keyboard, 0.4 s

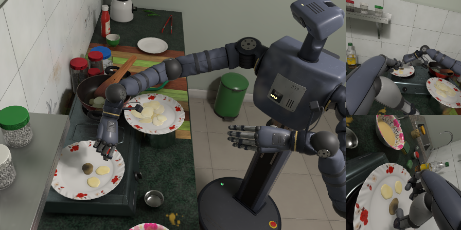R -153 909 769, -39 92 -10, 27 1 -96, 28, tips 16 17 111, 16 75 109, 6 44 73, -10 40 65, -21 39 59. L 306 674 701, -42 60 68, 91 27 32, 96, tips 15 12 123, 21 -106 124, 4 -106 125, -13 -107 122, -28 -104 102. Camera 1110, 8 67 74, 99 -11 0

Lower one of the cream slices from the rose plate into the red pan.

R> a4 f5 s2 x1 index 1 1 -2 middle -1 0 0 ring 0 0 1 little 0 0 1
